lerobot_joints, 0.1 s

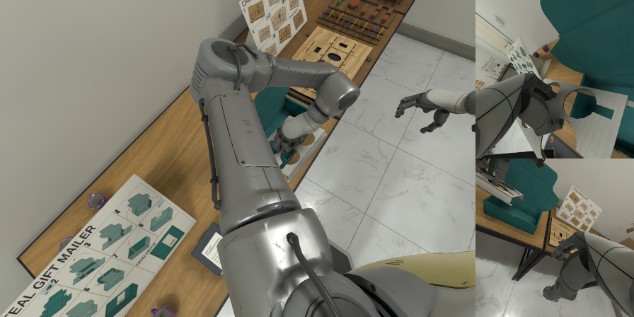R joints 5 60 -22 136 43 -66 24, 488 -302 932, 0 0 -100, 87 49 0, 66, tips 12 10 134, 25 92 136, 6 92 136, -11 43 71. L joints 81 26 -99 84 -91 100 -10, 487 89 885, -15 -3 -99, 14 -99 1, 24, tips 15 -30 133, 26 -71 135, 7 -69 134, -11 -47 60. Torso joints 791. Base. Camera 171 275 1548, 41 -2 -91, -14 -99 -4
{"right_j1.pos": 4.6, "right_j2.pos": 60.2, "right_j3.pos": -22.4, "right_j4.pos": 135.7, "right_j5.pos": 42.9, "right_j6.pos": -65.6, "right_j7.pos": 23.6, "right_grip.pos": 64, "right_thumb_x.pos": 11.9, "right_thumb_y.pos": 9.6, "right_thumb_z.pos": 133.6, "right_index_x.pos": 25.2, "right_index_y.pos": 91.9, "right_index_z.pos": 135.7, "right_middle_x.pos": 6.5, "right_middle_y.pos": 91.7, "right_middle_z.pos": 135.7, "right_ring_x.pos": -11.1, "right_ring_y.pos": 43.2, "right_ring_z.pos": 71.2, "left_j1.pos": 80.9, "left_j2.pos": 25.9, "left_j3.pos": -98.6, "left_j4.pos": 83.6, "left_j5.pos": -90.8, "left_j6.pos": 99.8, "left_j7.pos": -10.4, "left_grip.pos": 23, "left_thumb_x.pos": 15.2, "left_thumb_y.pos": -29.6, "left_thumb_z.pos": 133.3, "left_index_x.pos": 25.8, "left_index_y.pos": -71.2, "left_index_z.pos": 135.1, "left_middle_x.pos": 7.0, "left_middle_y.pos": -68.6, "left_middle_z.pos": 134.4, "left_ring_x.pos": -10.9, "left_ring_y.pos": -47.0, "left_ring_z.pos": 60.1, "t1.pos": 791.4, "forward.pos": 0.0, "left.pos": 0.0, "turn_left.pos": 0.0}

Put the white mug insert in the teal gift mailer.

{"right_j1.pos": 4.6, "right_j2.pos": 60.2, "right_j3.pos": -22.4, "right_j4.pos": 135.8, "right_j5.pos": 42.9, "right_j6.pos": -65.6, "right_j7.pos": 23.6, "right_grip.pos": 64, "right_thumb_x.pos": 11.8, "right_thumb_y.pos": 9.1, "right_thumb_z.pos": 133.6, "right_index_x.pos": 25.2, "right_index_y.pos": 91.8, "right_index_z.pos": 135.7, "right_middle_x.pos": 6.8, "right_middle_y.pos": 91.5, "right_middle_z.pos": 135.6, "right_ring_x.pos": -11.1, "right_ring_y.pos": 43.4, "right_ring_z.pos": 70.8, "left_j1.pos": 82.0, "left_j2.pos": 20.0, "left_j3.pos": -97.7, "left_j4.pos": 71.9, "left_j5.pos": -90.5, "left_j6.pos": 100.5, "left_j7.pos": -16.7, "left_grip.pos": 9, "left_thumb_x.pos": 9.2, "left_thumb_y.pos": -42.6, "left_thumb_z.pos": 130.3, "left_index_x.pos": 24.9, "left_index_y.pos": -62.5, "left_index_z.pos": 133.1, "left_middle_x.pos": 6.8, "left_middle_y.pos": -64.4, "left_middle_z.pos": 132.8, "left_ring_x.pos": -11.6, "left_ring_y.pos": -47.1, "left_ring_z.pos": 60.0, "t1.pos": 791.5, "forward.pos": 0.0, "left.pos": 0.0, "turn_left.pos": 0.0}
